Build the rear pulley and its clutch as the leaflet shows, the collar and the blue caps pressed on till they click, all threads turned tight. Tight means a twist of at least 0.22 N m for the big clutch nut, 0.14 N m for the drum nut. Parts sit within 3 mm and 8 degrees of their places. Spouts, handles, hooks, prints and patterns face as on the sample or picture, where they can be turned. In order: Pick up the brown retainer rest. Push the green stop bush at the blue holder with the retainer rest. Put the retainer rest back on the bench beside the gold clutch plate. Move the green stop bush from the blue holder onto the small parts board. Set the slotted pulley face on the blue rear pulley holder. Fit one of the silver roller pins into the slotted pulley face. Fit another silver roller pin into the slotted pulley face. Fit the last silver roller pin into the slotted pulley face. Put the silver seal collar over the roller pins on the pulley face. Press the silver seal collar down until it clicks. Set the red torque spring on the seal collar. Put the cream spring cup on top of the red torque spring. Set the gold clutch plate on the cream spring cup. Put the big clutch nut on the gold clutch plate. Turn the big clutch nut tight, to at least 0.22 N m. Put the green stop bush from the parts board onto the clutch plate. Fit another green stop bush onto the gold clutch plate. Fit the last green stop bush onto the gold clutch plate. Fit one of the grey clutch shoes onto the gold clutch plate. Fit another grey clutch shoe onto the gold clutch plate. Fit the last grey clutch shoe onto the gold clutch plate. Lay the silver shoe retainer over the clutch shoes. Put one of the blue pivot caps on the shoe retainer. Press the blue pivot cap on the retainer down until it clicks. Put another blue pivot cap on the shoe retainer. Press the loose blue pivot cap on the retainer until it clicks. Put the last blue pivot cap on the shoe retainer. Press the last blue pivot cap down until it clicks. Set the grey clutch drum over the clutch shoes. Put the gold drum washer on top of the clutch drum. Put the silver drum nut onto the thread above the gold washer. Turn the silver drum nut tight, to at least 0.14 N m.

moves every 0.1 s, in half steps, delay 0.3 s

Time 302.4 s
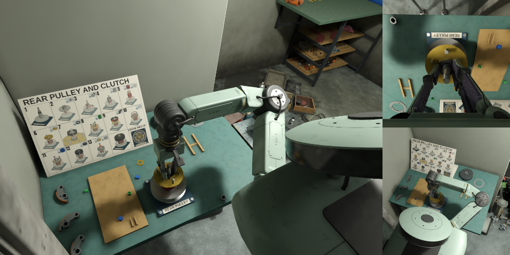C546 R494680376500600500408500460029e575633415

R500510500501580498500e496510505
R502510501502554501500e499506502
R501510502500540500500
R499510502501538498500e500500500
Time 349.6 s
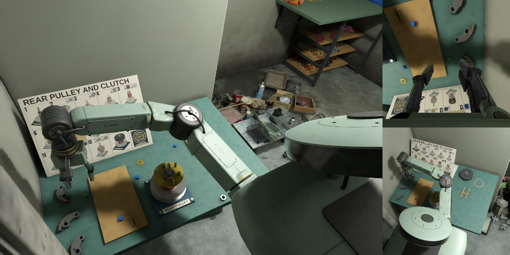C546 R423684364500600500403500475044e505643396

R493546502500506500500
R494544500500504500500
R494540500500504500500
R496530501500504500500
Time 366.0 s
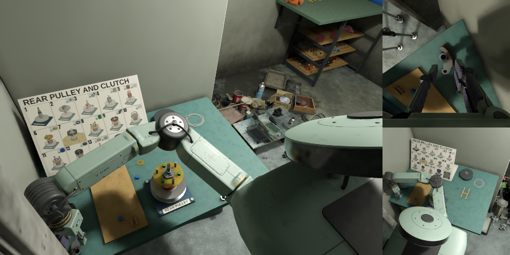C546 R427700323500600500400500508038e495642383

hold
R498508501
R498518501500502500500
R497526503
R497528503500502500500
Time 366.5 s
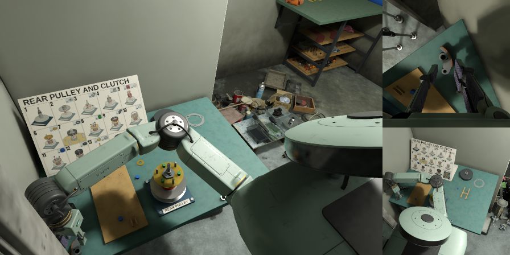C546 R427700324500600500400500508038e495642383

R498522501
R498514499
hold
hold
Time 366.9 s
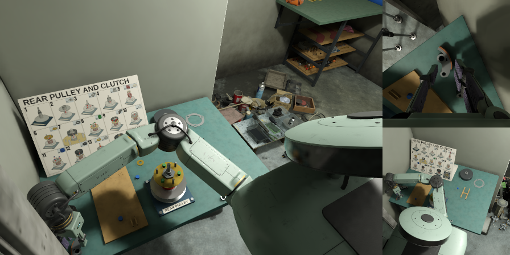C546 R427706324500600500400500510038e494645384

R500500500500500500481
hold
hold
hold
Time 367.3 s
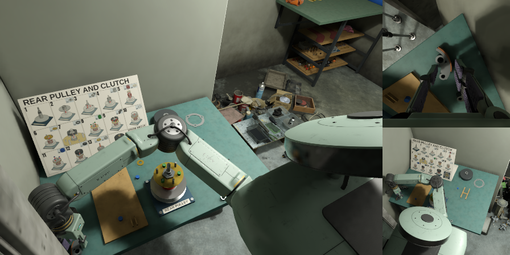C546 R426707324500600500400500510038e494645384

hold
hold
R500500500500500500493
hold
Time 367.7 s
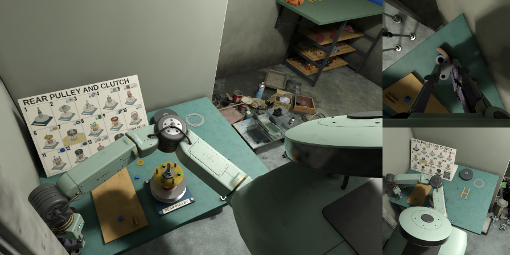C546 R426707324500600500400500510025e494645384

hold
hold
hold
R503490503
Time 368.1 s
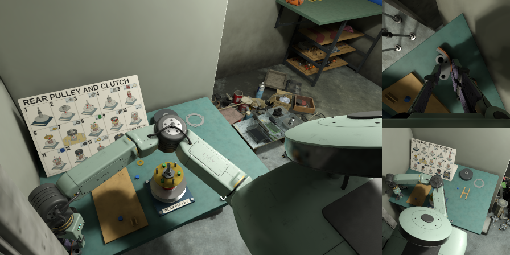C546 R426707324500600500400500510024e494645384

R510480509500498500500
R528466523500492500500
R547454537498488499500
R562448550498484499500
R572450558500480500500
R577452563500480500500
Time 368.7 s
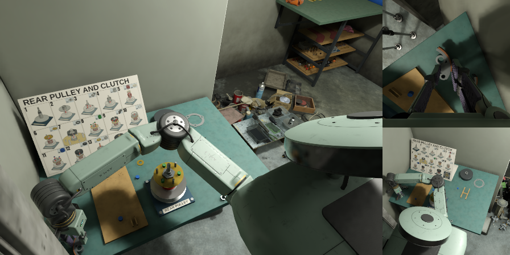C546 R431702328500600500400500506024e500641389

R579452564501480498500
R579452564501478498500
R575452561501478498500
R577452563501480498500
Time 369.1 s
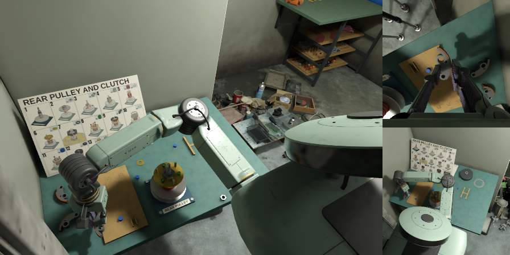C546 R447691341499600500400499491024e517637402

R577454561501480498500
R577454561501480498500
R577454563501478498500
R572466558499480498500
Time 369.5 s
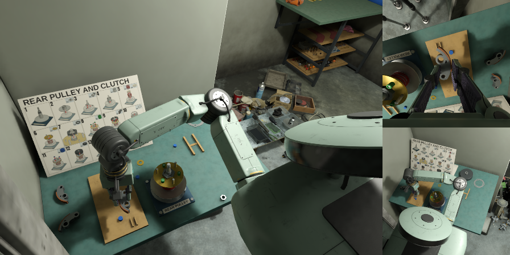C546 R464681354499600500403499476024e536636411

R563478553499482498500
R545492537501488498500e553508510
R523502520501494498500e535494502
R510504507e517494499
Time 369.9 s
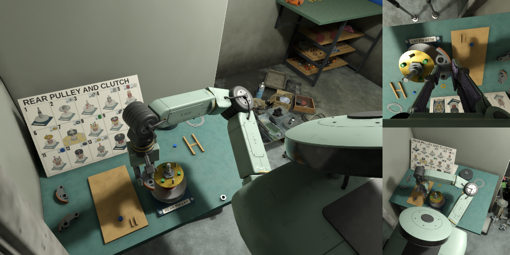C546 R480672367499600499408499461024e553639417

R503502503
hold
hold
hold
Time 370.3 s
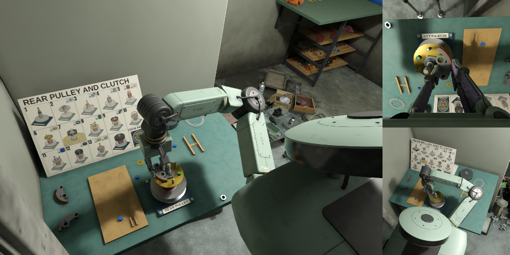C546 R485673371500600500410500457024e558639417

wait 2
R500502500500498500500
R500504500
R500506500
R500508500502500501500
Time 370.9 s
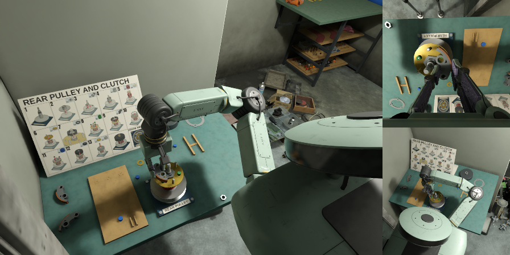C546 R485673371500600500410500457024e558639417

R500508500
R500504500
R500502500
hold
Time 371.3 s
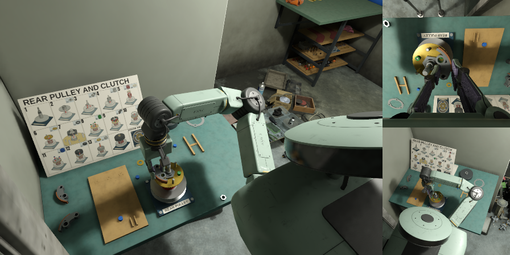C546 R485675371500600501410500456024e558639417

hold
hold
R500508500
R500518500
R500522500
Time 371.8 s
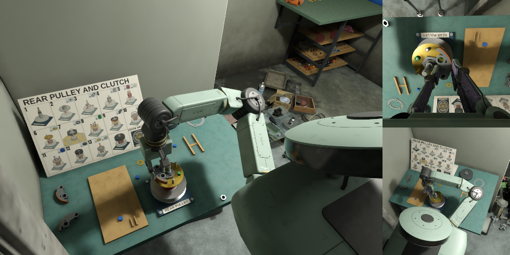C546 R485675371500600500410500456024e558640417

R500520500
R500512500
R500504500
hold
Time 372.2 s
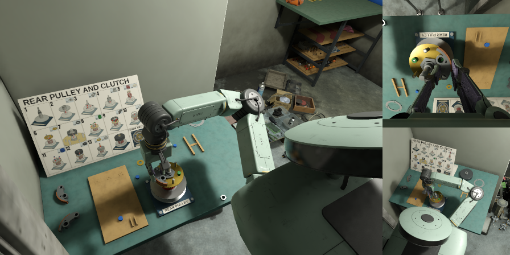C546 R485680371500600501410500456024e558642418

hold
R500500500500500500510
R500500500500500500505
hold
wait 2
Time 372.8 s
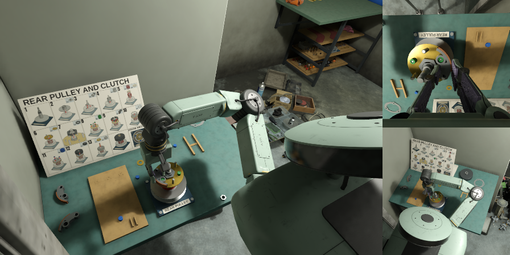C546 R485680371500600500410500456028e558642418

hold
Re507488498
Re516468490
Re522454484
Re519460485
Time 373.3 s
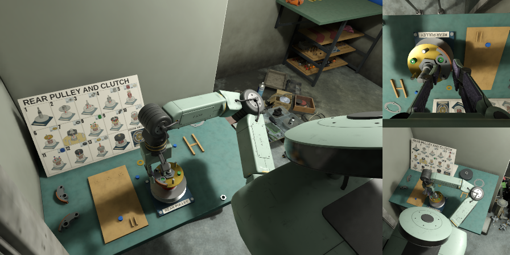C546 R485680371500600500410500456030e559641418

R500500500
hold
hold
hold
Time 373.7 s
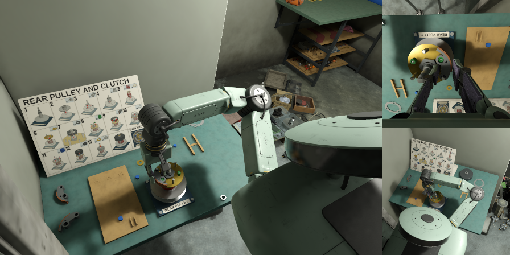C546 R485680371500600501410500456030e562634415

R500486500
R500470500
R498448499
R494434500500500500503
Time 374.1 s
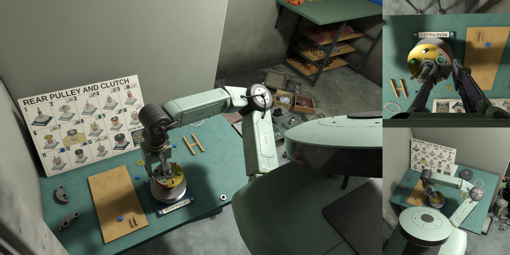C546 R485680371500600500410500456030e562633415

R475446499
R453472496
R428504495500498500500
R411530496
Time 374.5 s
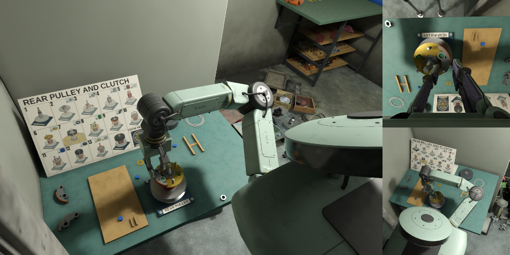C546 R484668371500600500410500456031e559629413

R401542497e417506485
R397544496
R399542496
R401544497
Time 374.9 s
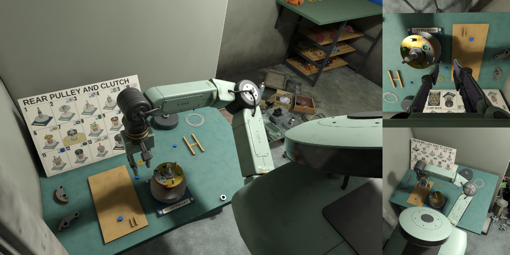C546 R467670370501600500410501456033e543628410

R399544496
R397546496501498502500
R401544495
R397544496
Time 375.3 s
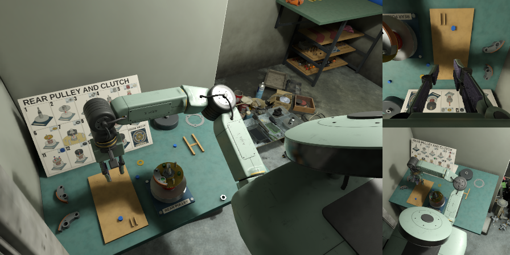C546 R445680370501600500410501456033e523633404

R395546495
R399544496
R403542497
R411540496
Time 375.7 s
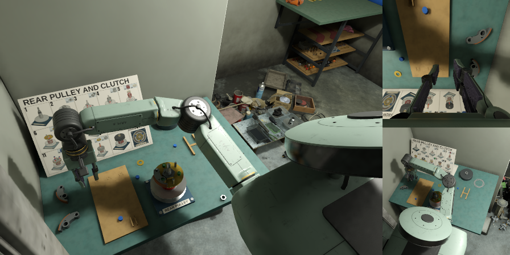C546 R422689369501600500411501455033e505641394

R432532496501498502500
R456520499
R479510502
hold
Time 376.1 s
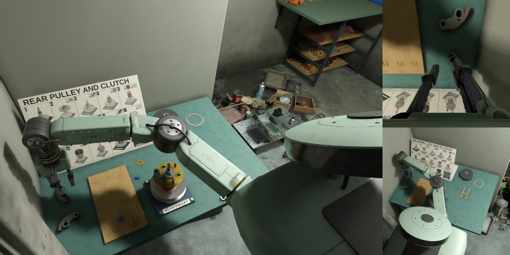C546 R402698367501600500411501455033e489648378

hold
hold
hold
hold
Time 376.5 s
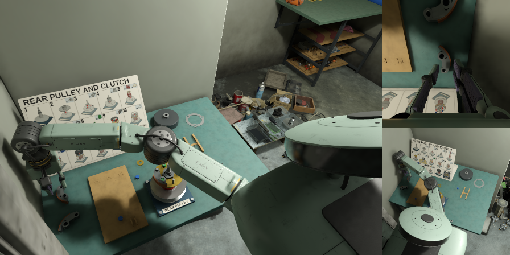C546 R398699368500600500411500454033e487649376

hold
R500508500
R500518500
R500528500498500499500
R500532500
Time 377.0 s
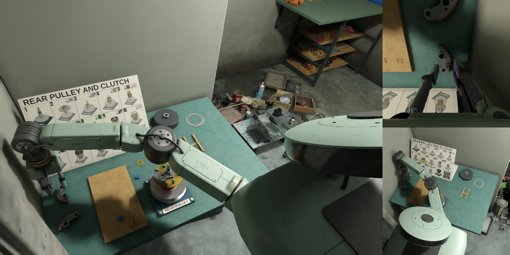C546 R398700367500600500411500454033e488650376

R500526500
R500514500
R500506500
hold
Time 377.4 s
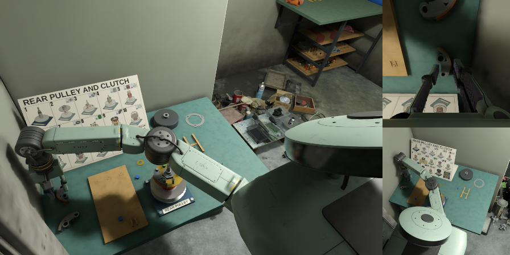C546 R398706367500600500411500454033e488653377

hold
R500500500500500500487
hold
hold
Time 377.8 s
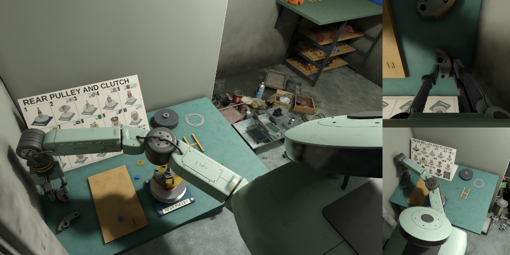C546 R398707367500600500411500454033e488653378

hold
hold
R500500500500500500493
hold
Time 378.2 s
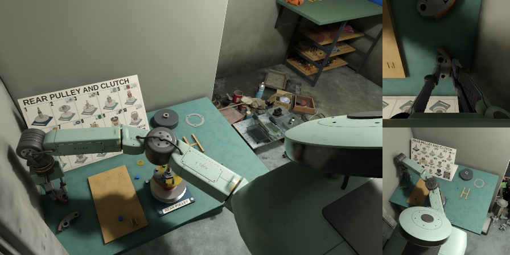C546 R398707367500600500411500454025e488653377

hold
R504492501500502500500
R511482504500506500500
R532468506500520500504
R552458508500534500500
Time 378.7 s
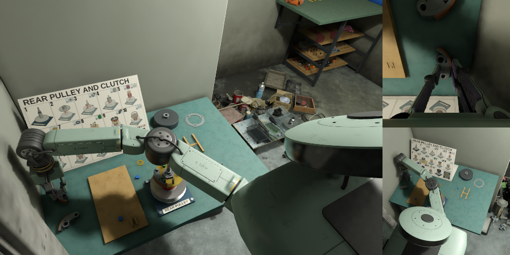C546 R398707367500600500411500454024e488653378

R571456513500544500500
R586456518498554499500
R593458518499560498500
R595458519499560498500e578454551
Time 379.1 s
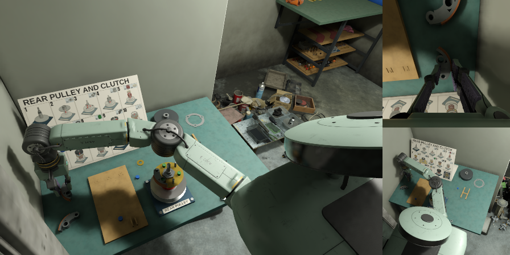C546 R409699369499600501403499476024e497646389

R595458517499560498500
R595458519499560498500e580478546
R593458518499560498500e580482539
R595460519499560498500e581486535
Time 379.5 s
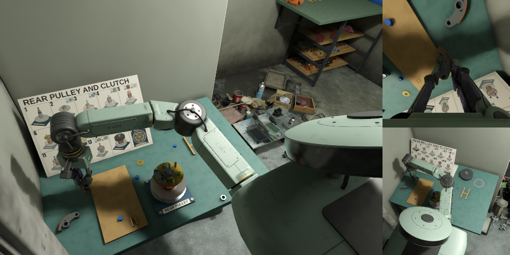C546 R427691373499600500401499516024e516636401

R595458517499560498500e582492533
R593458518499560498500e585482524
R593458518499560498500e584484519
R593458516499560498500e582496519
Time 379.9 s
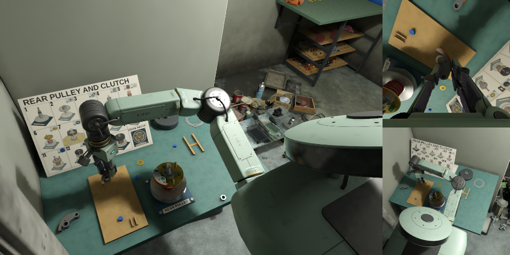C546 R448682377499600500418499558024e534633410

R593458518501560498500e587486510
R592460520501560498500e595474498
R591464517498558499500e600470489
R591472517498558499500e592492495
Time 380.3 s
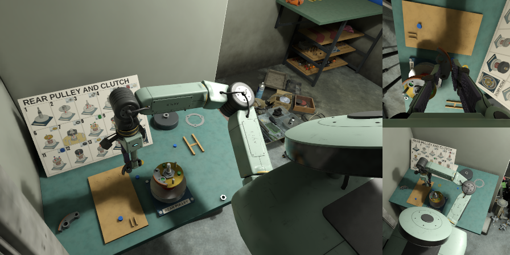C546 R469673381500600500453500588024e554630413

R577494515499550498500e572518505
R559516512499538498500e557522505
R536526507499522498500
R516524501500510500500
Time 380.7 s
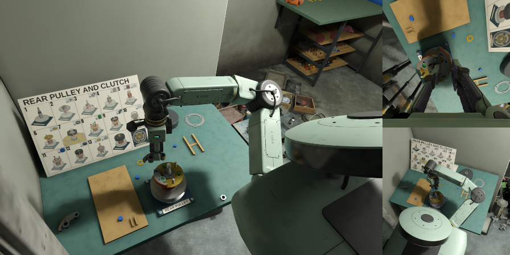C546 R488667385499600500494500600024e573629413

R504514501500504500500
hold
hold
hold
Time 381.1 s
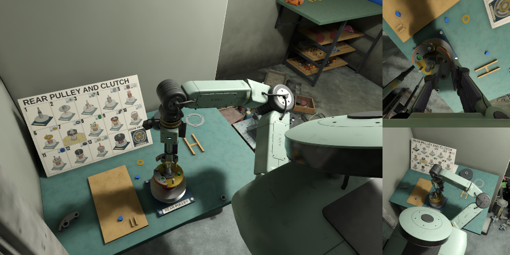C546 R495672386500600500508500600024e579631413

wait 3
R500502500
R500506500
R502508501502498501500
R502510501
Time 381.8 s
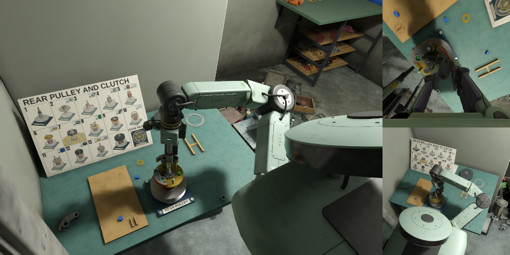C546 R495672386500600500509500600024e579631413

R500508500
R500506500
hold
hold
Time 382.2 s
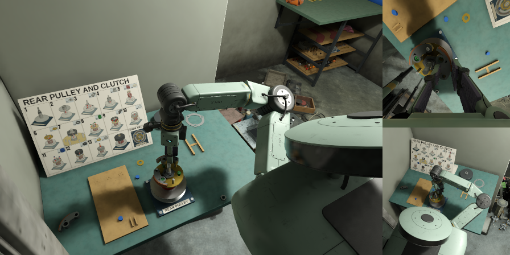C546 R495674386500600501508499600024e579632413

hold
R500508500
R500518500
R500522500
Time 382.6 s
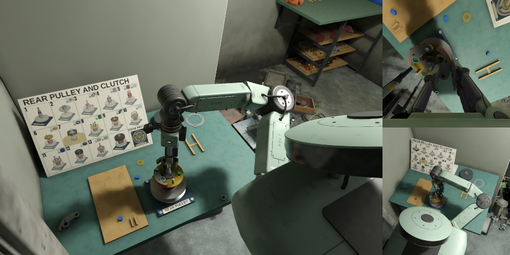C546 R495675386500600500508500600024e579632413

R500520500
R500512500
R500504500
hold
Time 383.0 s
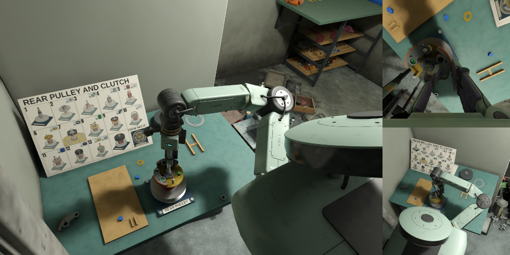C546 R495680386500600500508500600024e579634414

hold
R500500500500500500510
R500500500500500500505
hold
hold
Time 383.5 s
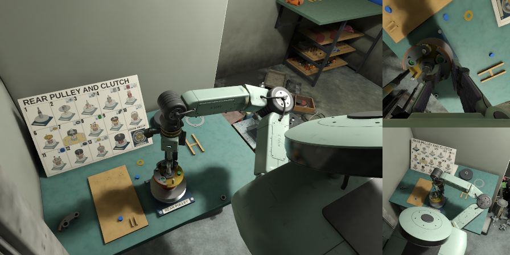C546 R495680386500600500508500600024e580634414

hold
hold
R500488500
R500474500
R501452498
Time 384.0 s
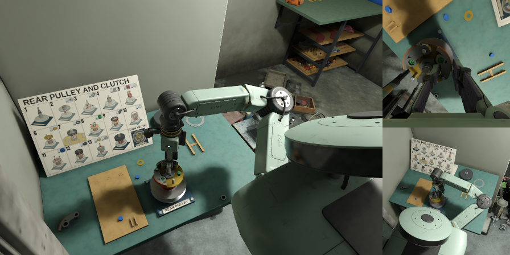C546 R495680386500600500508500600030e580634414

R497438497
R484442491500494500500
R465460483499488502509
R444488472501482504500
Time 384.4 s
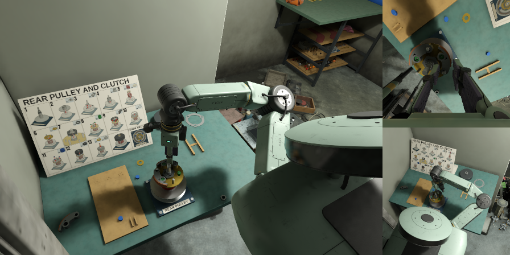C546 R495670386500600500508500600030e579630412

R427514465500476506500
R418532460500474506500
R417538458498472508500
R417540458498472508500
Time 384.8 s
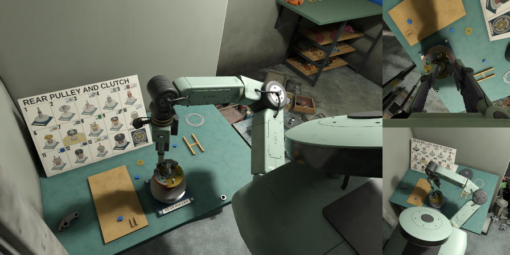C546 R483667380497600500495499600039e567628413

R415542457500472508500
R417542458500472508500
R417542458497472510500
R417542458495472509500
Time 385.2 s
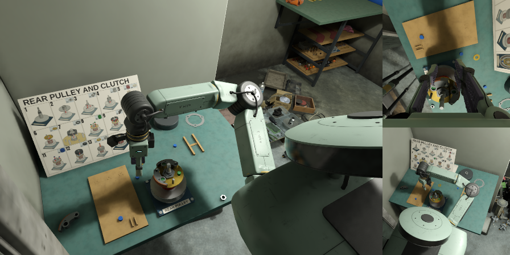C546 R465675371493600498474500596039e548631413

R415542457496472507500
R417542458498474508500
R419542458497474510500
R417542458495472509500
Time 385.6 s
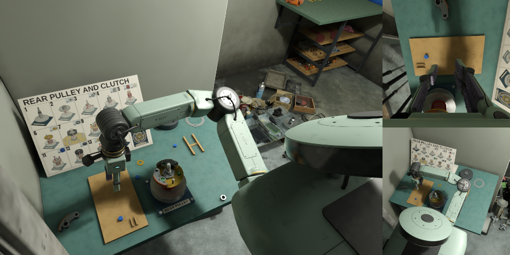C546 R446684362489599494454500589039e531637410

R415542457496472507500
R418540460496474507500
R429536466496476507500
R447528473496482505500
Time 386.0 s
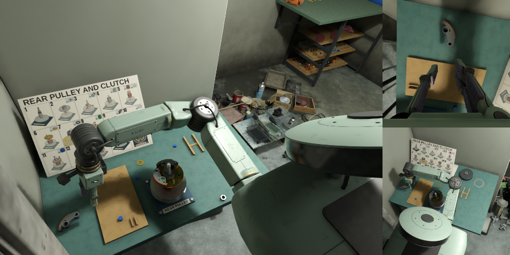C546 R426694351486598488434500576039e514645404

R465518483499488504500
R483510493
hold
R500500500
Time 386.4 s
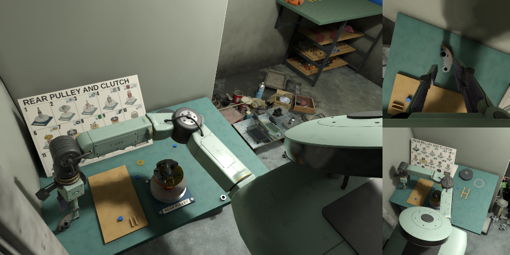C546 R416699346485598484426500567039e505651398

hold
hold
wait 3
R500508500
R498518499498500499500
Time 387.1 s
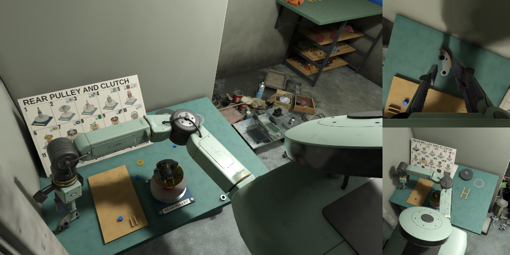C546 R416700346485598484426499567039e504651398

R498528499498502499500
R498532501
R498526501
R498514499
R501506498
